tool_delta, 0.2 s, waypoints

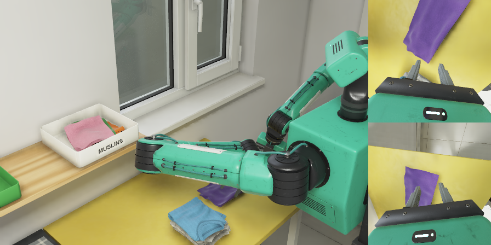R 320 1040 1518, -18 97 16, 87 24 -44, 48. L 168 1044 1347, -24 94 25, 85 33 -42, 48. Base. Camera 1907, 0 49 87, 100 0 0

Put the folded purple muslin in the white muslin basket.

R501478499494497486500 L511500494498499485500 B500500500
